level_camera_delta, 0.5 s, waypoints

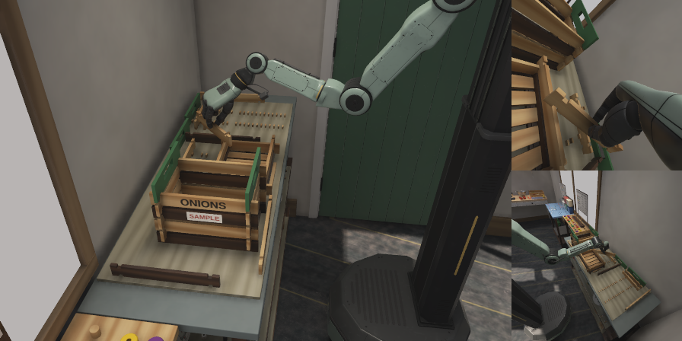R -154 772 1361, -27 94 20, -84 -13 -52, 0, tips 20 45 148, 22 68 150, 8 53 80, -13 45 71. Base. Camera 948, 0 58 81, 100 1 0

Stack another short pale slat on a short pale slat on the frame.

R585510523499431499501t501515494i502486494m500500500r500500500 B500500500
